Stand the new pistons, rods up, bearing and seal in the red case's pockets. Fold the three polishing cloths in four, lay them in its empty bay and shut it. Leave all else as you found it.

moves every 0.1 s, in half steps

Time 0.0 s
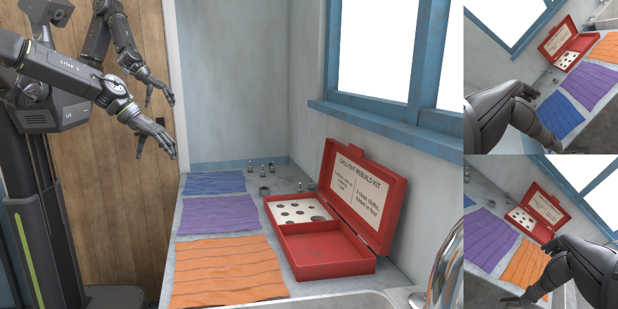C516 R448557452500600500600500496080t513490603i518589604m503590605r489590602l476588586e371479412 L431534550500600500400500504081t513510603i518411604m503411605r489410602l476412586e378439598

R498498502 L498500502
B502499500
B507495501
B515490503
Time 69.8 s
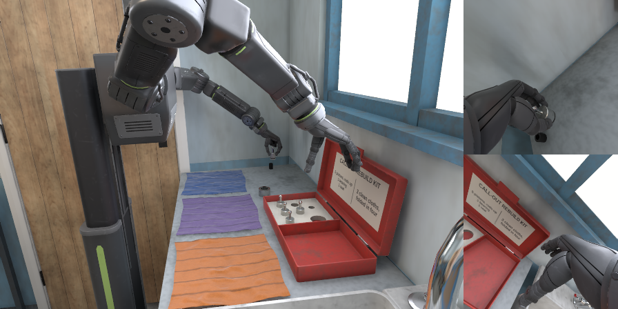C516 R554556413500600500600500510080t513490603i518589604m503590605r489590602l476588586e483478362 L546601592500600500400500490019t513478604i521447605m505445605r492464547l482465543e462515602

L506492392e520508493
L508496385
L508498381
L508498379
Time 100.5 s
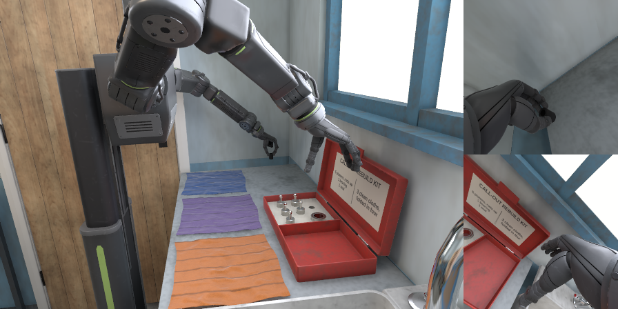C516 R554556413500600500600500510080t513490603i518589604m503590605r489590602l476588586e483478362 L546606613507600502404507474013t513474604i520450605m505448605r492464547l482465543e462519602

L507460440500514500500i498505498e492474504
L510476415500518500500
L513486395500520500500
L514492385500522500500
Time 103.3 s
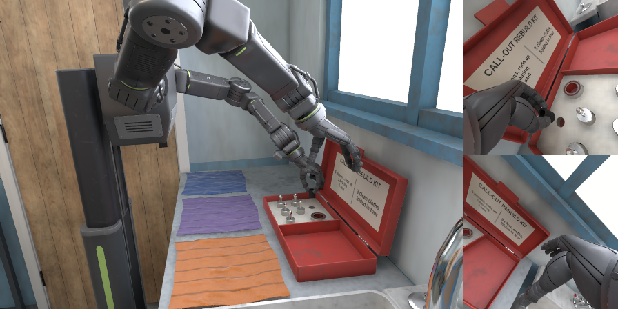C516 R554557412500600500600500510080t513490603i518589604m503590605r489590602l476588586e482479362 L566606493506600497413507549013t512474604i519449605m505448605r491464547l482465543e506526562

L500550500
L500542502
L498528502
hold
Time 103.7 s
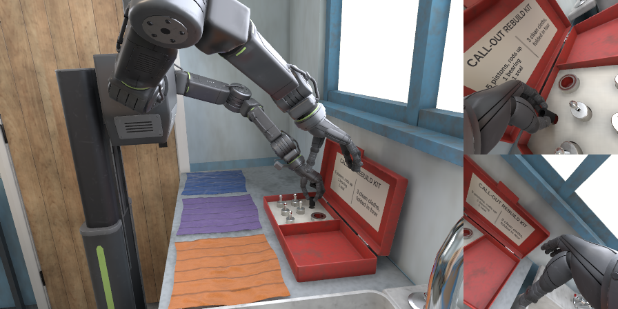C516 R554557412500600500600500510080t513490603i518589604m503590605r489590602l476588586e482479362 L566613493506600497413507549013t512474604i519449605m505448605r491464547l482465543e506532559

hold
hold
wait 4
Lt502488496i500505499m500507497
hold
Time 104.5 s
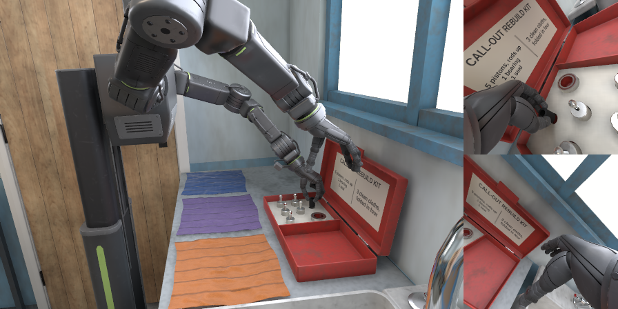C516 R554557412500600500600500510080t513490603i518589604m503590605r489590602l476588586e482479362 L566613493506600497413507549013t512474604i520449605m505448605r491464547l482465543e505533559

L498500502
hold
hold
L498498502
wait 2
L498502502
L498508502
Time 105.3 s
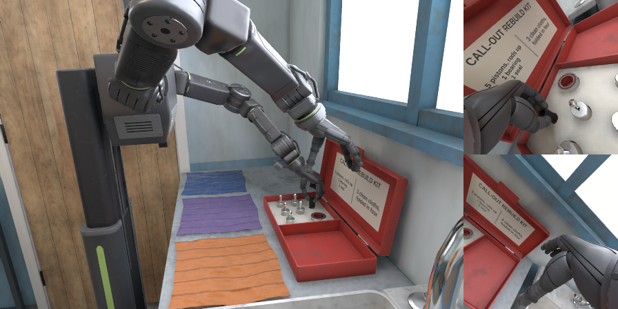C516 R554557412500600500600500510080t513490603i518589604m503590605r489590602l476588586e482479362 L566613494506600497413507549013t513474604i520449605m505448605r491464547l482465543e505533559

L498512502
L498514502
L496514502
L496516502e503506488
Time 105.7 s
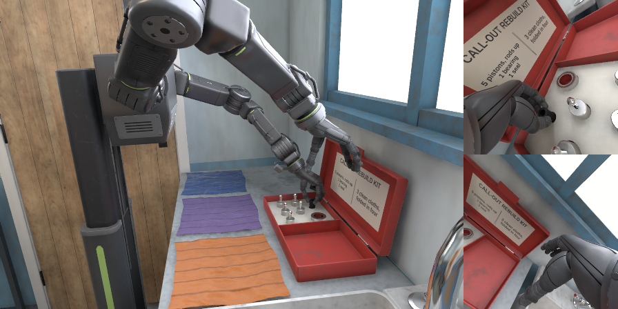C516 R554556412500600500600500510080t513490603i518589604m503590605r489590602l476588586e482479362 L566615493506600496413507549013t513474604i520450605m505449604r491464547l482465543e505534559

L498520502
L500520504t499487496m500505499
L500518504
hold
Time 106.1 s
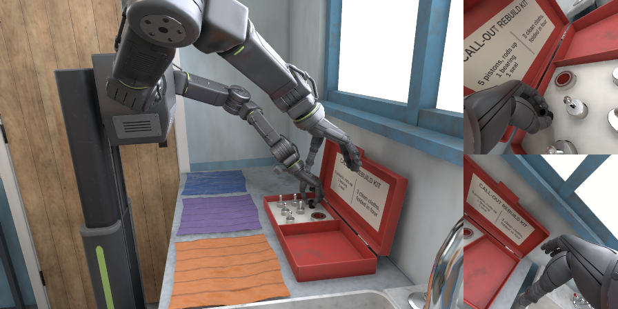C516 R553556412500600500600500510080t513490603i518589604m503590605r489590602l476588586e483478362 L566617493506600496413507549013t514475604i520450605m505449604r491464547l482465543e505534558

hold
hold
hold
hold
L500508506
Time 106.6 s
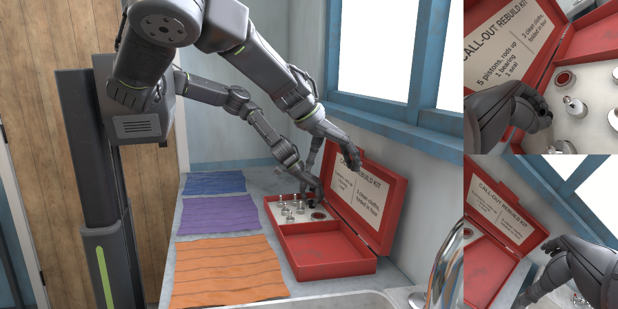C516 R554556412500600500600500510080t513490603i518589604m503590605r489590602l476588586e483478362 L566617493506600496413507549013t514475604i520450605m505449604r491464547l482465543e505535557

L500502506
L500496506
L500490504
L500486504
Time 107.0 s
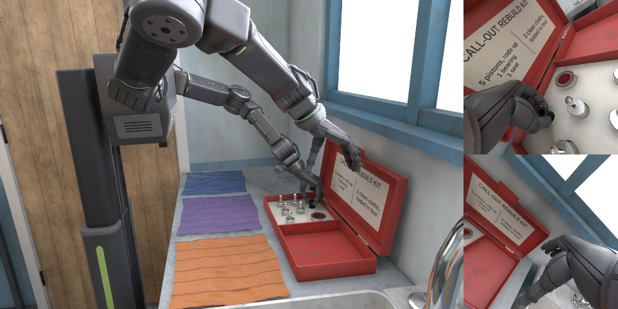C516 R554557412500600500600500510080t513490603i518589604m503590605r489590602l476588586e483478362 L566616493506600497413507549013t513474604i520450605m505448605r491464547l482465543e505534558

L498484504
L496486502
hold
hold
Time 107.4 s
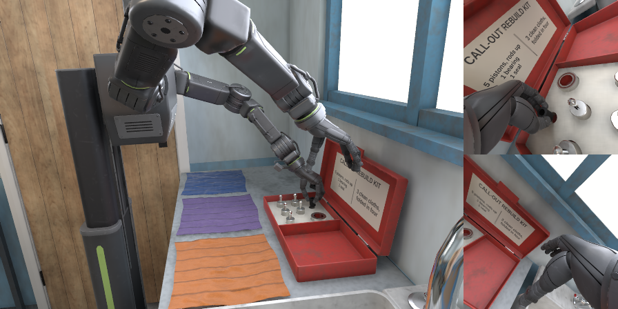C516 R554556412500600500600500510080t513490603i518589604m503590605r489590602l476588586e482478362 L566614494506600497413507549013t512474604i520450605m505448605r491464547l482465543e506533559

hold
hold
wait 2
L498500500497500510500
L500502502495500520500t501488497i498506498m500507497
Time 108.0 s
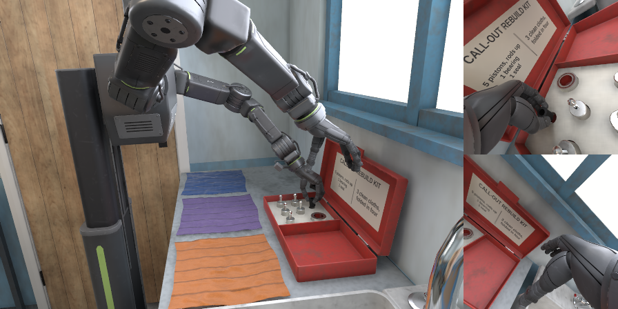C516 R554556412500600500600500510080t513490603i518589604m503590605r489590602l476588586e482478362 L566614494503600496413505549013t512474604i520450605m505448605r491464547l482465543e506532559

L502502502493500522500
L502502502493500520500
L502502502e509490483
L498502500e502506494
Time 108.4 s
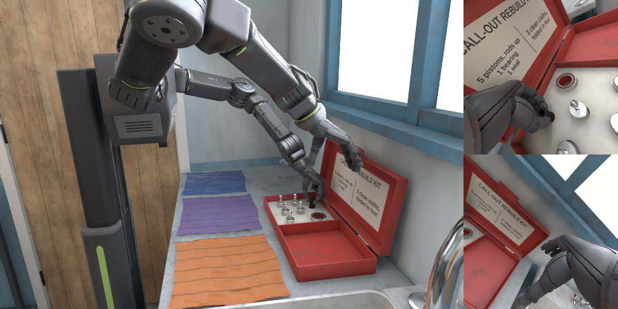C516 R554557412500600500600500510080t513490603i518589604m503590605r489590602l476588586e482478362 L566615493492599492413497549013t512474604i519450605m505448605r491464547l482465543e509527554

hold
L496502502
hold
hold
hold
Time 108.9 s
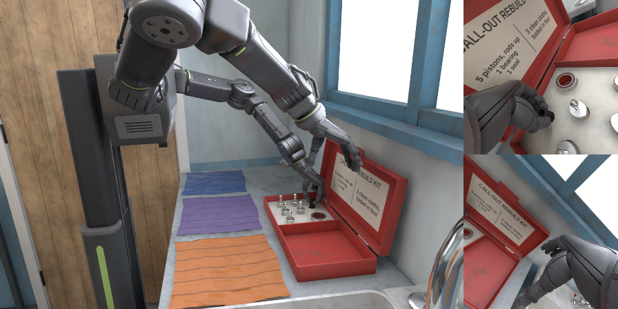C516 R554557412500600500600500510080t513490603i518589604m503590605r489590602l476588586e482479362 L566615493492599492413497549013t512474604i519450605m505448605r491464547l482465543e509528555

hold
hold
L494498500
hold
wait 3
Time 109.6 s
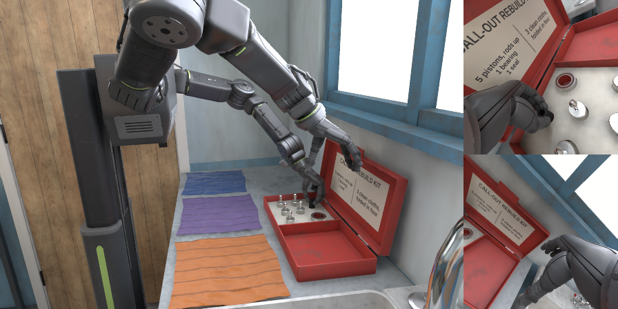C516 R554557412500600500600500510080t513490603i518589604m503590605r489590602l476588586e482479362 L566615493492599492413497549013t512474604i519450605m505448605r491464547l482465543e509528555

L496502502
hold
L496504500
L498504500t502488496
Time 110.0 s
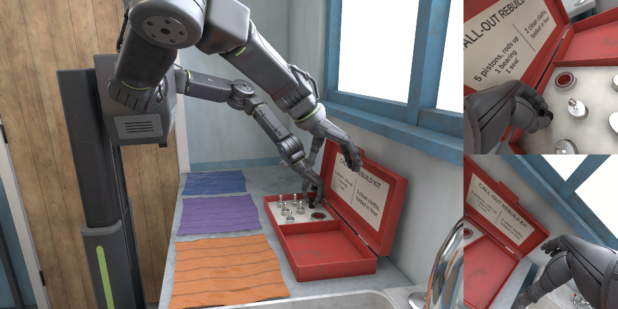C516 R554557412500600500600500510080t513490603i518589604m503590605r489590602l476588586e482479362 L566616493492599492413497549013t512474604i519450605m505448605r491464547l482465543e509529555

hold
L498502502
hold
hold
hold
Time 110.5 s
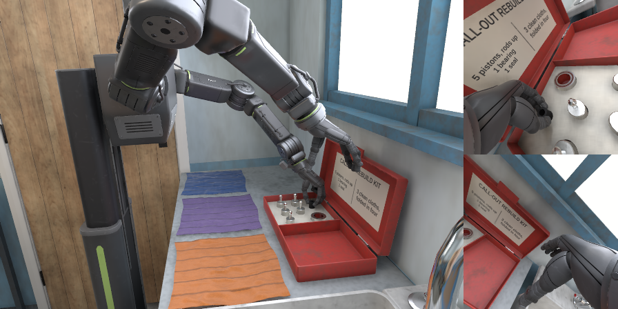C516 R554557412500600500600500510080t513490603i518589604m503590605r489590602l476588586e482479362 L566617493492599492413497549013t513474604i519450605m505448605r491464547l482465543e509529554

hold
L496500500
L496504500
L496506500
L498506502
L498506502
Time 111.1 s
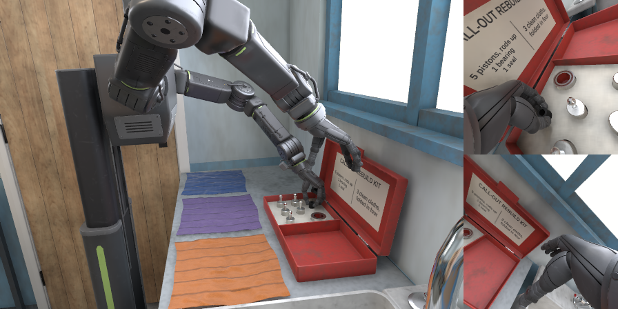C516 R554557412500600500600500510080t513490603i518589604m503590605r489590602l476588586e482479362 L566618493492599492413497549013t513474604i519450605m505448605r491464547l482465543e508530554

L496506502
hold
hold
hold
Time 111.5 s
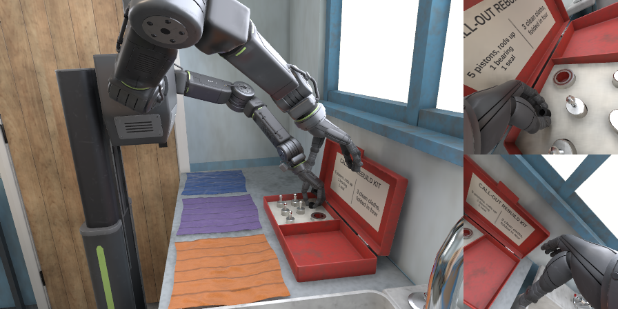C516 R554557412500600500600500510080t513490603i518589604m503590605r489590602l476588586e482479362 L566619493492599492413497549013t513474604i519450605m505448605r491464547l482465543e508531554

Lt501491498i499504499m500506498
Lt500497499i500501499m500502499
Lt500501500i500499500m500499500
Lt500501500i500499500m500498500
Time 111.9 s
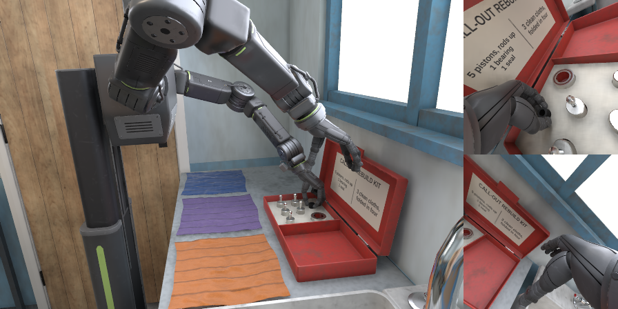C516 R554557412500600500600500510080t513490603i518589604m503590605r489590602l476588586e482479362 L566619493492599492413497549016t513476604i520448605m505447605r491464547l482465543e508531554

Lt500501500i500498500m500498500
Lt500502500i500498500m500497500
Lt500504500i500496500m500496500
Lt500503500
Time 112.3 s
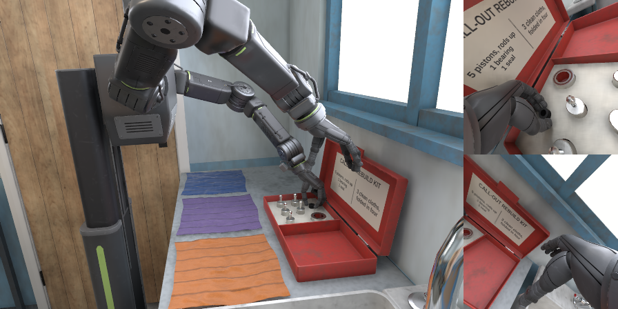C516 R554557412500600500600500510080t513490603i518589604m503590605r489590602l476588586e482479362 L566619493492599492413497549022t513479604i520445605m505444605r491464547l482465543e508531554

Lt500501500
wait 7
L496490500
L496478500
L496464500i500499500r500500501l500500501
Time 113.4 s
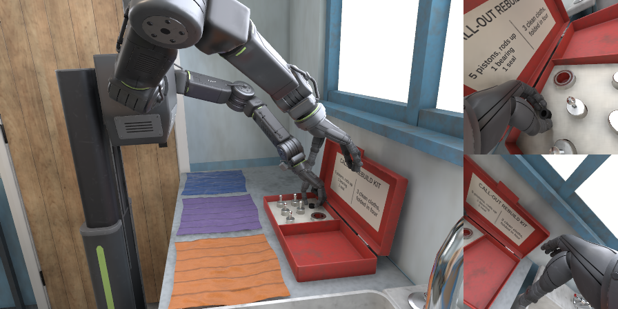C516 R554557412500600500600500510080t513490603i518589604m503590605r489590602l476588586e482479362 L566617493492599492413497549023t513479604i520444605m505442605r491464547l482465543e508530554

L496452502r501503503l501502502
L494444502i500499500r500502505l500501504
L492442506i500499500r500501503l500501503
L487448515500494500500r500500502
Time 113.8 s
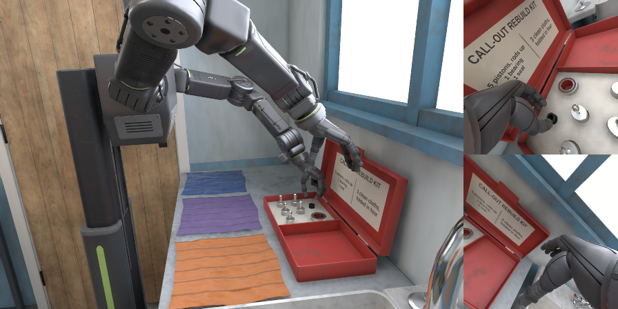C516 R554557412500600500600500510080t513490603i518589604m503590605r489590602l476588586e482479362 L565609494492599493413497549024t513479604i520442605m505442605r492466551l482467546e508525558

L479456527502486500500r500499503l500500501e488472537
L466466548504478500500l500500501
L455474564504470498500r500500503l500500501
L450478577506464496500l501500501
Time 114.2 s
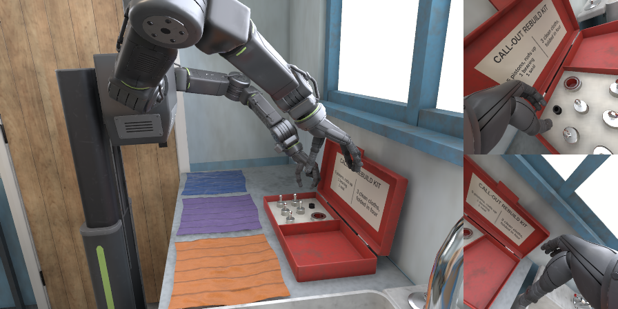C516 R554557412500600500600500510080t513490603i518589604m503590605r489590602l476588586e482478362 L561603500493600493408496539024t513479604i520442605m505442605r492466554l481467548e505521567

L446480583506460496500l501500501
L444480585506460496500l500500501
L444482585506460498500l500500501e449496561
L446482581506462498500l500500501e451492555
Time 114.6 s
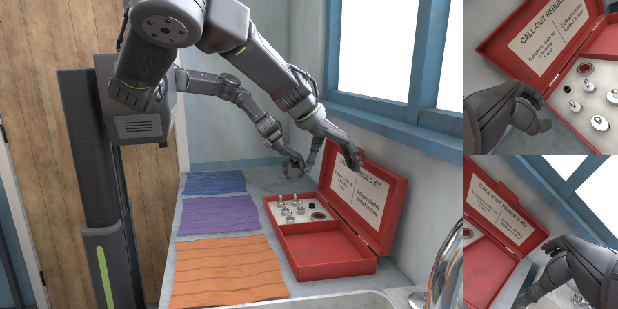C516 R554556412500600500600500510080t513490603i518589604m503590605r489590602l476588586e482479362 L552599515498600495401498517024t513479604i520442605m505442605r492466555l482467549e495522580

L448484577506464498500e452492549
L454486569506468498500
L461488558506472498500
L470490544504480500500
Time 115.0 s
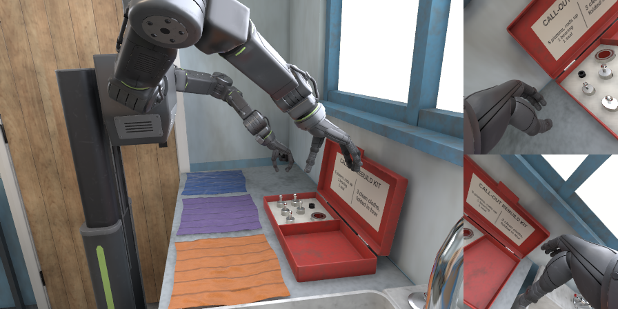C516 R554556412500600500600500510080t513490603i518589604m503590605r489590602l476588586e482479362 L545597527500600498400500497024t513479604i520442605m505442605r492466555l482467549e487521587

L480494531504486500500
L487496519
hold
hold
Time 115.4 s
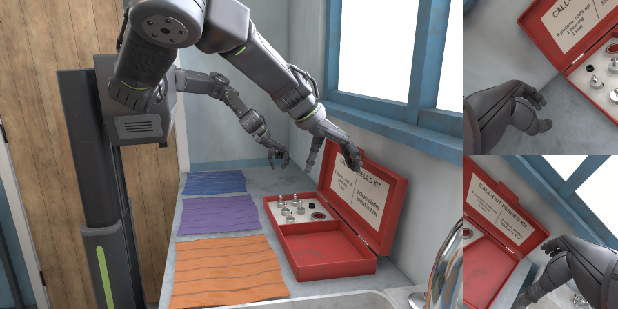C516 R554556412500600500600500510080t513490603i518589604m503590605r489590602l476588586e482479362 L542596531500600500400500491024t513479604i520442605m505442605r492466555l482467549e484521590

hold
hold
hold
L498500498
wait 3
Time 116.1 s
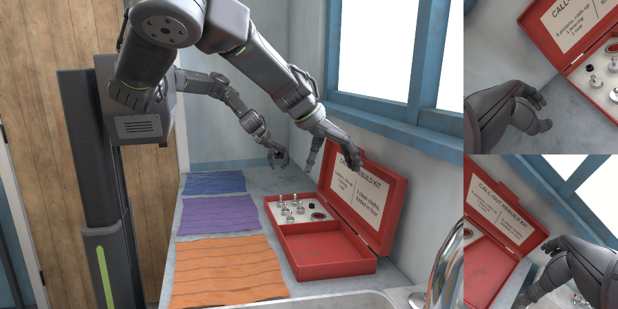C516 R554556412500600500600500510080t513490603i518589604m503590605r489590602l476588586e482479362 L542596531500600500400500491024t513479604i520442605m505442605r492466555l482467549e485521589

B499500500
B491501500
B476502500
B461503500
